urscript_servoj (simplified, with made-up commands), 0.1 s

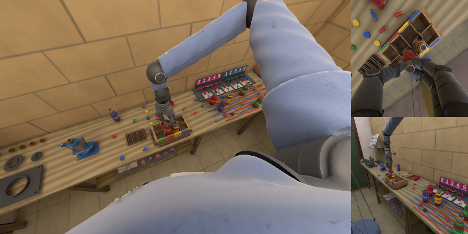R joints 96 26 -116 126 -69 -9 -43, 537 -71 1042, -1 -3 -100, -63 -78 3, 13, tips 0 -20 176, 15 15 178, -15 16 177. Torso joints 925. Base. Head -15 57. Camera 125 -23 1727, 52 -14 -84, -26 -97 0
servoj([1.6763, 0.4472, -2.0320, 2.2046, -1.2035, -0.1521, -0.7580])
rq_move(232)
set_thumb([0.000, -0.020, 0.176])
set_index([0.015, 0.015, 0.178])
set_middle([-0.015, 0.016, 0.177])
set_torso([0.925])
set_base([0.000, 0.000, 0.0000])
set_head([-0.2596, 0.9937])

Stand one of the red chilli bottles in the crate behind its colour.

servoj([1.6415, 0.4434, -2.0458, 2.1838, -1.1913, -0.1891, -0.7756])
rq_move(254)
set_thumb([0.000, -0.003, 0.168])
set_index([0.015, -0.001, 0.172])
set_middle([-0.015, 0.002, 0.172])
